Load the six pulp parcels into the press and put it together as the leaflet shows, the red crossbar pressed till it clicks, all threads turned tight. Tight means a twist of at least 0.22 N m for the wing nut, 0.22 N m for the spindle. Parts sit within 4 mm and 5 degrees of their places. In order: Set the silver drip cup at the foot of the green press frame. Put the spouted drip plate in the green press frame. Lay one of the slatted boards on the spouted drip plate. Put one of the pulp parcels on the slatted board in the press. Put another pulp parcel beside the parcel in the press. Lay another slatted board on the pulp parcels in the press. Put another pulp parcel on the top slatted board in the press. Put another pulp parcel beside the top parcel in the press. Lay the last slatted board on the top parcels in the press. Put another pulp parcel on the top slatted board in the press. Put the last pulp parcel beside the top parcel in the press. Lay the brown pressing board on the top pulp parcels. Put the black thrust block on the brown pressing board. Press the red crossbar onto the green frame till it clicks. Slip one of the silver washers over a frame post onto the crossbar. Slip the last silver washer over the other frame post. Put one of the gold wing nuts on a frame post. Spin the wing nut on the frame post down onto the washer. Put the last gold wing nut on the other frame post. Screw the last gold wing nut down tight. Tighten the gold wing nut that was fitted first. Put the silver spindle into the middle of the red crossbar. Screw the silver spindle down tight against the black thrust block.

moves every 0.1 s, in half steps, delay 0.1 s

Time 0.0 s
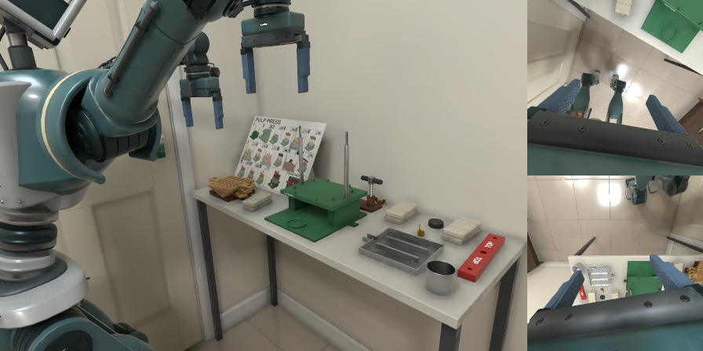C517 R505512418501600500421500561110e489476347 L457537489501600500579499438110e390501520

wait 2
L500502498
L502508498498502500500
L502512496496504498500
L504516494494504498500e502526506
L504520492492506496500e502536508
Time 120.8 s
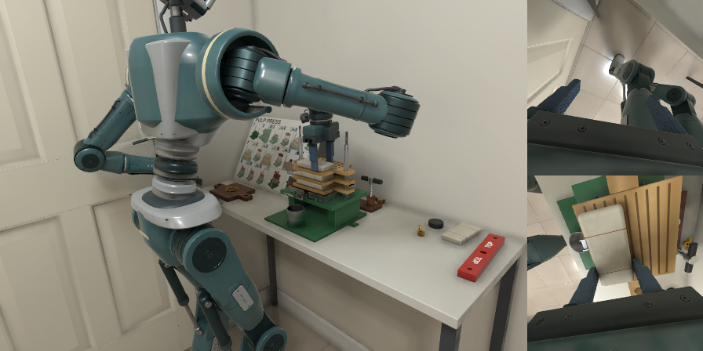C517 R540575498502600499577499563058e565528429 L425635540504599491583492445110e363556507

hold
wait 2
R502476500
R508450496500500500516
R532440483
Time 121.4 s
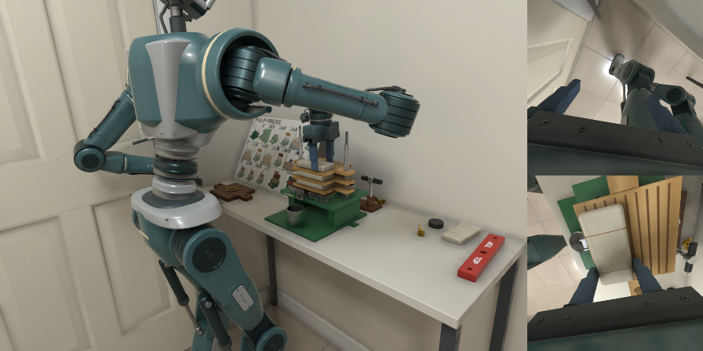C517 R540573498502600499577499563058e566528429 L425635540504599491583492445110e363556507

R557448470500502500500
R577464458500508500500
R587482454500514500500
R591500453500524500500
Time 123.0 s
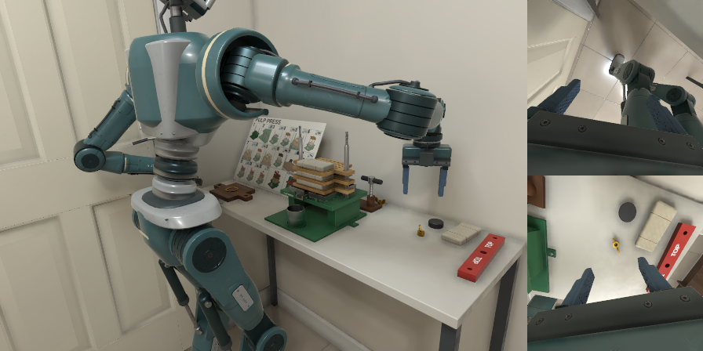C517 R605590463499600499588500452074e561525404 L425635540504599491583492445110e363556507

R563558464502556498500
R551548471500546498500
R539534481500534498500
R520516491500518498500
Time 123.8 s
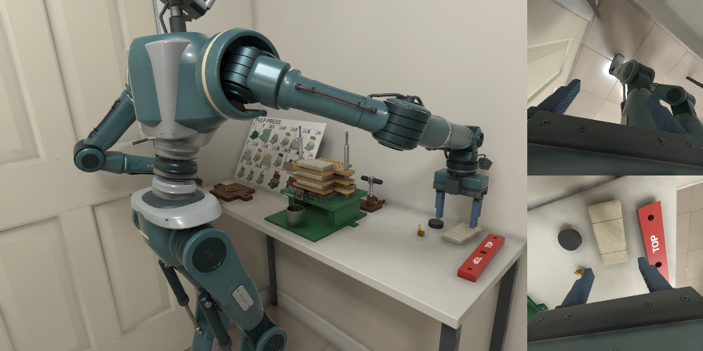C517 R619603455500600500559500419074e562530410 L425635540504599491583492445110e363556507

R506518504500502500497
R510536508500506500500
R510544510500506500500
R508542506500504500500
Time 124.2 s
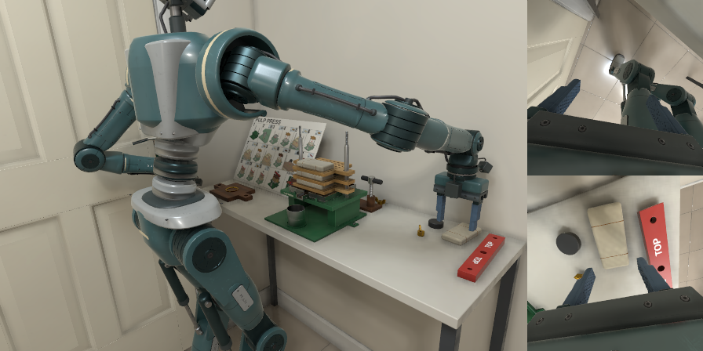C517 R620607455500600500557500418071e562532413 L425635540504599491583492445110e363556507

R504538504
R502532502500502500500
R500520500
hold
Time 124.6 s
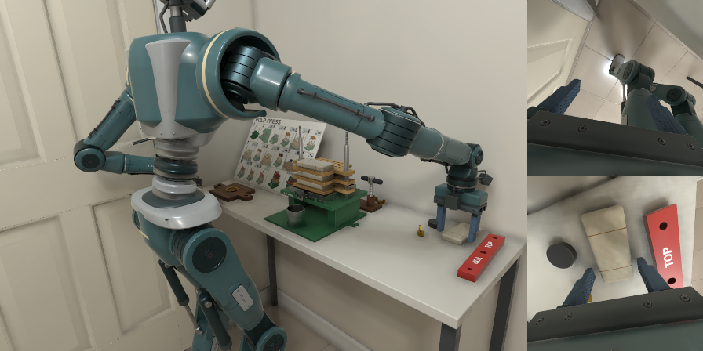C517 R621615457500600500555500417071e562536419 L425635540504599491583492445110e363556507

hold
R502498500500500498497
hold
hold
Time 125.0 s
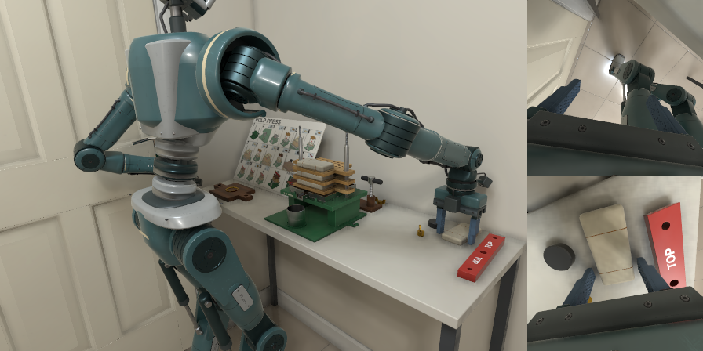C517 R621616457500600500555500417071e561536419 L425635540504599491583492445110e363556507

hold
hold
R500500500500500500497
hold
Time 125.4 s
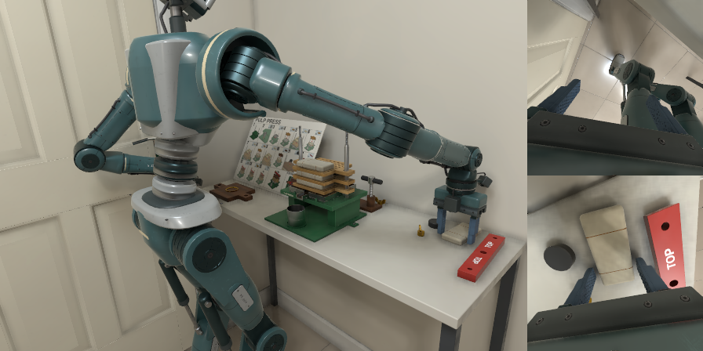C517 R621616457500600500555500417068e561536419 L425635540504599491583492445110e363556507

R500500500500500500497
hold
R500500500500500500497
hold
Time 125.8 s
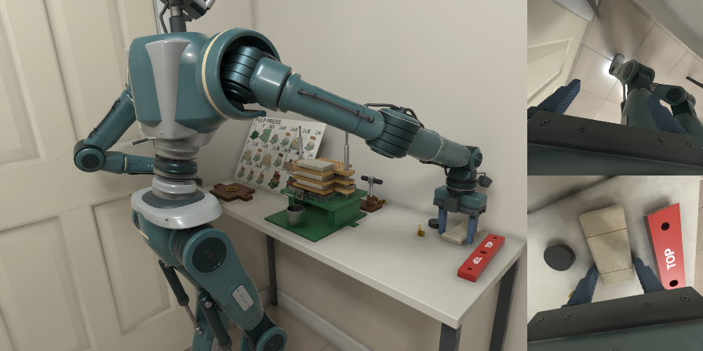C517 R621616457500600500555500417062e561536419 L425635540504599491583492445110e363556507

R500500500500500500497
hold
R500500500500500500497
hold
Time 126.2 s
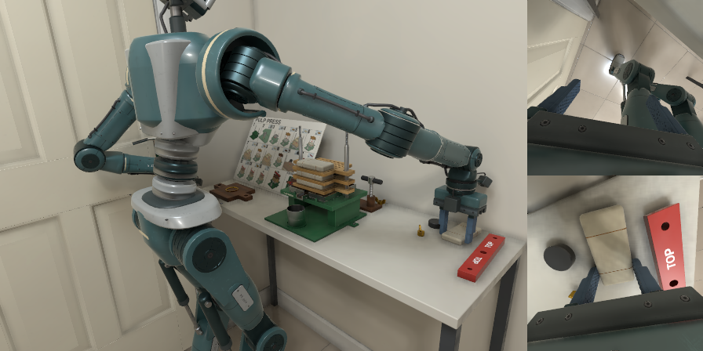C517 R621616457500600500555500417056e561536419 L425635540504599491583492445110e363556507

R500500500500500500497
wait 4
R494474500500498500500
R486448500500492500500
R460436501500476502500
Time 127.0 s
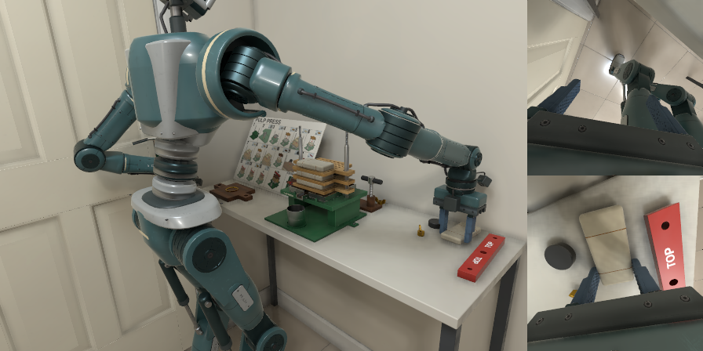C517 R621614457500600500556500417054e561535417 L425635540504599490583492445110e363556507

R430438502500462502500
R410442501500452502500
R404444501500448502500
R404446503500448502500
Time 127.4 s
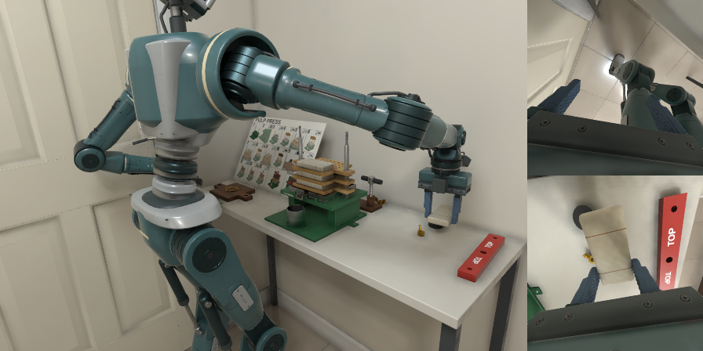C517 R608601457501600500575500434054e560528402 L425635540504599490583492445110e363556507

R404446503500448502500
R404446503502448502500
R406448503502448502500
R406448507500448502500
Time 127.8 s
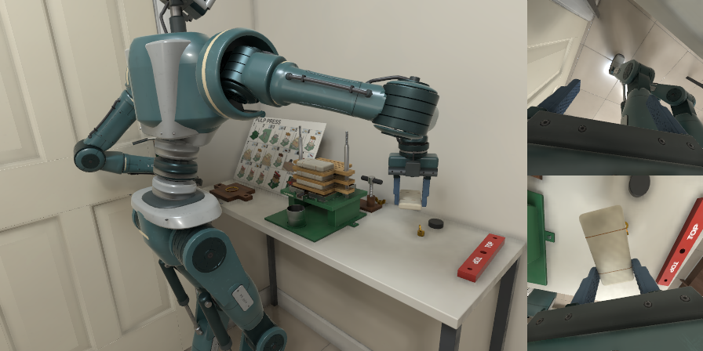C517 R588589457501600500594499467054e556520391 L425635540504599490583492445110e363556507

R406446511500448502500
R409444517500450502500
R409444525500450502500
R413448536500450502500e515500520
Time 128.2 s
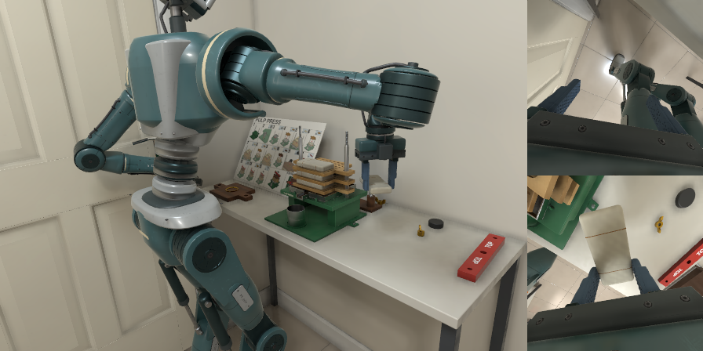C517 R565576460501600500600499509054e554515387 L425635540504599491583492445110e363556507

R415450546500452502500e527506541
R424452558500458502500
R432456570500460502500
R448464587500466502500
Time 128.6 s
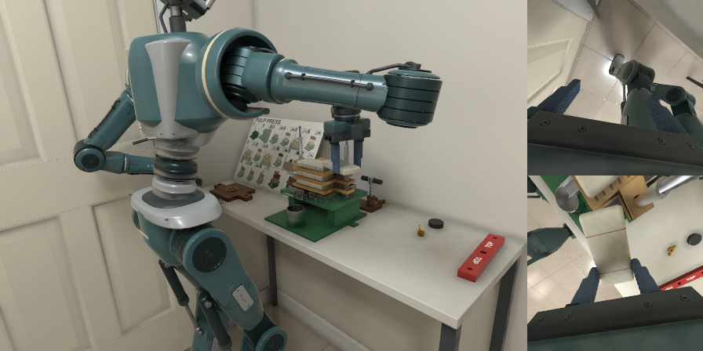C517 R547565471501600500591499542054e561519400 L425635540504599491583492444110e363556507

R467476597500472500500
R491488602500478500500
R511500604500482500500e519492601
R529512597500490500500e512484582
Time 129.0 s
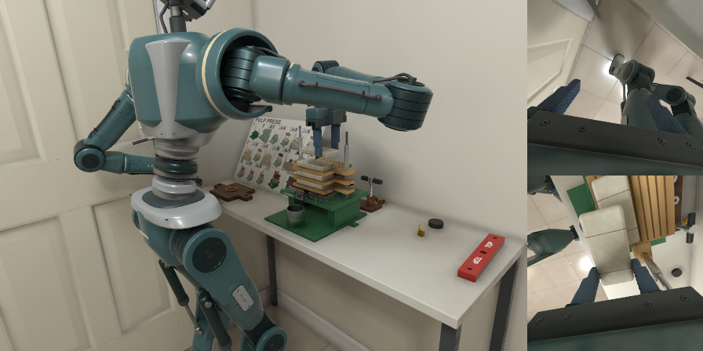C517 R542561489500600500581500558054e566523420 L425635540504599491583492445110e363556507

R541516589502494500500
R542518569
R535516549
R521510525
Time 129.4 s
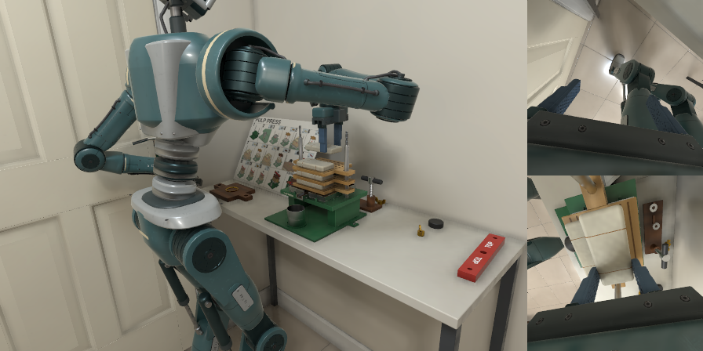C517 R549564507500600500578501563054e567521436 L425635540504599490583492445110e363556507

hold
hold
hold
R504514496500500498500
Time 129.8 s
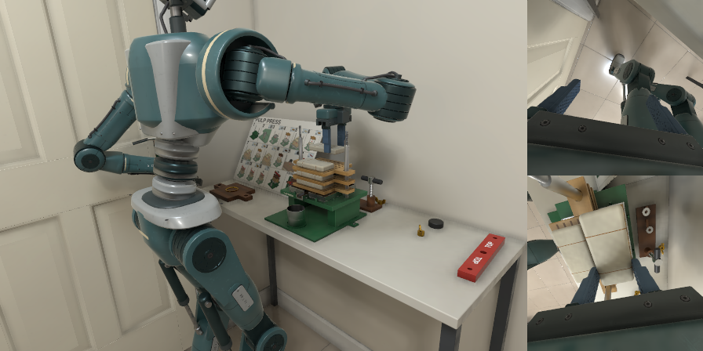C517 R552565511500600500578500563054e567522438 L425635540504599491583492445110e363556507

R506528492
R506530490502498498500
R502526494502498498500
R500526498
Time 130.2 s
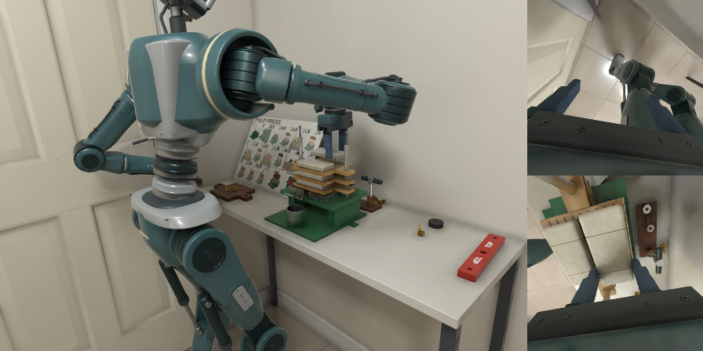C517 R553569509501600501577499563054e567523436 L425635540504599490583492445110e363556507

R500526500500500500504
R500516500
hold
hold
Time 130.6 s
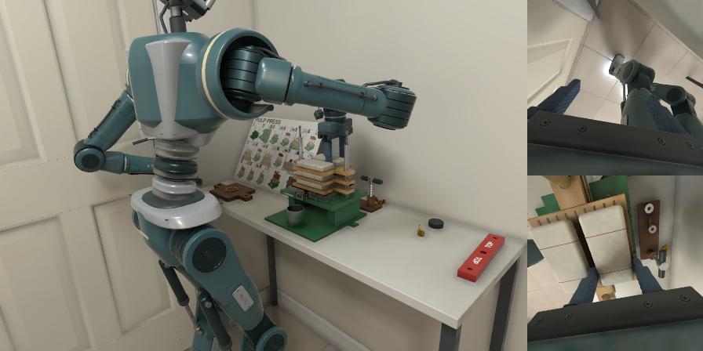C517 R553574509502600501577498564058e566525435 L425635540504599491583492445110e363556507

hold
hold
R498474500
R492450500
R460448497
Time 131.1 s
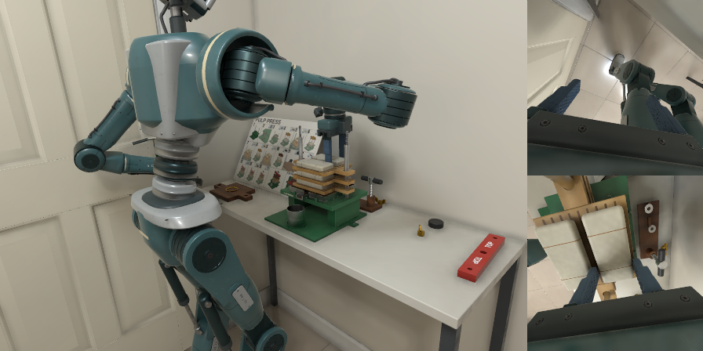C517 R552571509502600501577498564058e567525436 L425635540504599491583492445110e363556507

R426460496
R406478499502502502500
R398492505504502504500
R394504511506502506500
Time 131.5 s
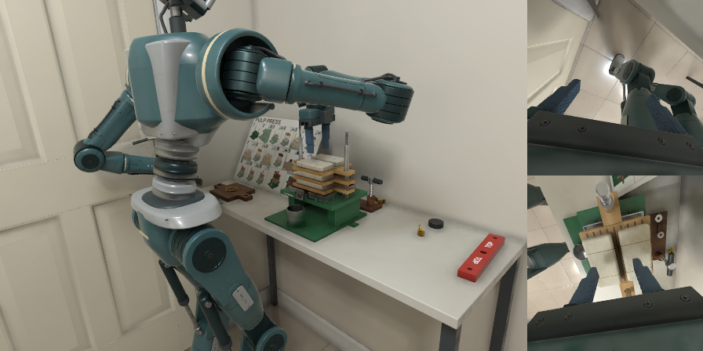C517 R533563509501600503578498563058e566523442 L425635540504599491583492445110e363556507

R393512519510502508500
R399518527514504512500
R401524535518504515500
R405532545520504517500
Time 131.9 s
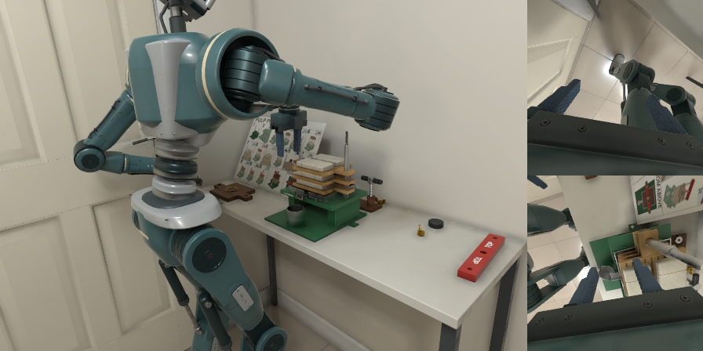C517 R514566513494599510579498561058e563528450 L425635540504599491583492445110e363556507

R408538553523504519500
R418544560525506521500
R424550562527506521500
R432554566529506521500
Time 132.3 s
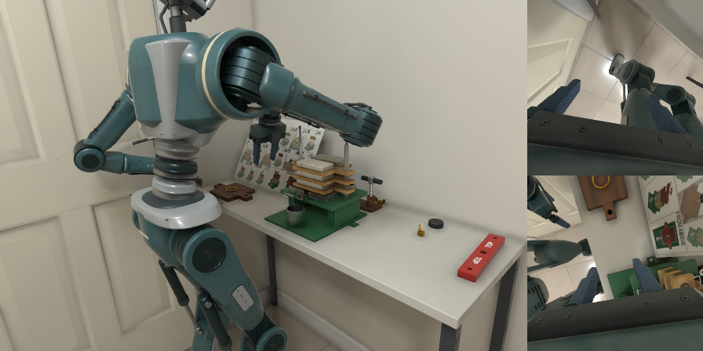C517 R493577527480593530582499557058e554542458 L425635540504599491583492445110e363556507

R438558568529506521500
R446562570529506519500
R452564573529506519500
R460566571529506519500
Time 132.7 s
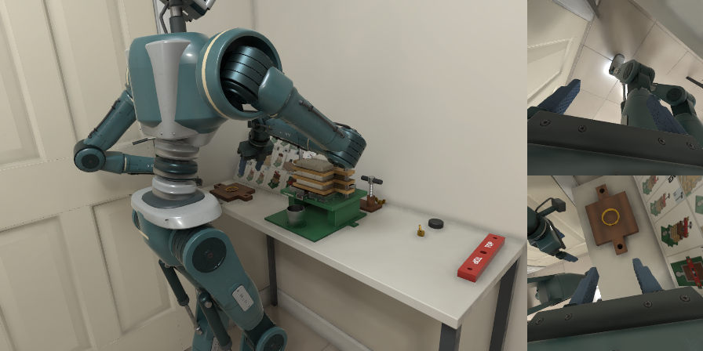C517 R482588540470583547584500554058e547552458 L425635540504599491583492445110e363556507

R470562565530506517500
R478554553524506513500
R487540540516504508500
R497524522510502504500
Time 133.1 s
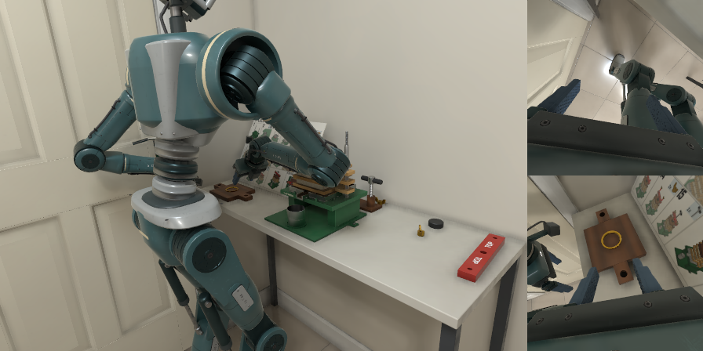C517 R475600553464569562587500550058e537562456 L425635540504599491583492445110e363556507

hold
hold
hold
R502522502500502500496
